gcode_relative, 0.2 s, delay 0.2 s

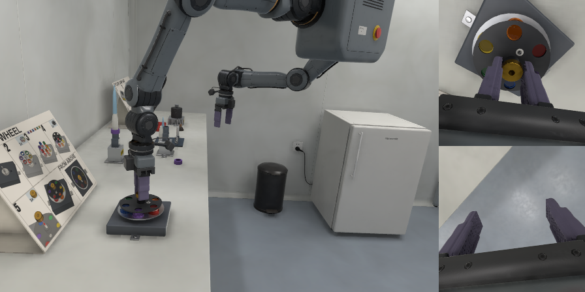R 515 25 164, 1 2 -100, 32 -95 -2, 94. L 180 637 91, 0 0 -100, -97 24 0, 29. Base. Camera -610 1079 513, 70 -65 -29, -66 -75 7

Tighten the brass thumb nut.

T2 G91 G1 X0.3 Y0.0 Z0.1 A0.0 B0.0 C-11.5 S0.5
